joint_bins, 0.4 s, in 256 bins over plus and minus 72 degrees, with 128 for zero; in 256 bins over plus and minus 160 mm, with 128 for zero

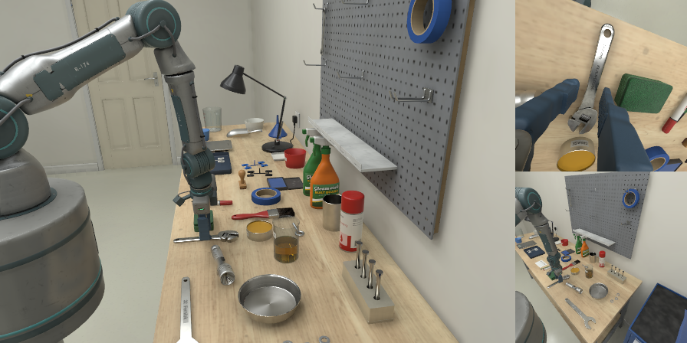R joints 15 59 114 88 10 -54, 508 -81 37, 15 14 -98, 73 66 20, 36. Torso joints 448. Camera -217 -880 644, 73 58 -37, 61 -79 -3

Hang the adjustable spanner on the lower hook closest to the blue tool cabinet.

128 130 127 137 127 120 89 128
